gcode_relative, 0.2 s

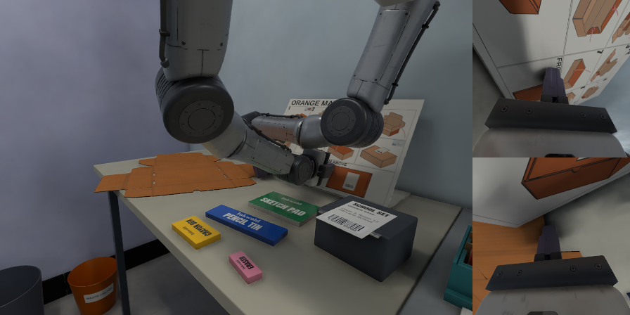R 431 -244 17, -10 -24 -97, -95 32 2, 0. L 227 -296 77, -5 -99 -13, -15 -12 98, 0. Base. Camera -85 368 260, 70 -67 -23, -69 -72 1

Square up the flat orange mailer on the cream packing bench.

T2 G91 G1 X0.0 Y0.0 Z0.0 A-0.2 B0.1 C-0.1 S0.0
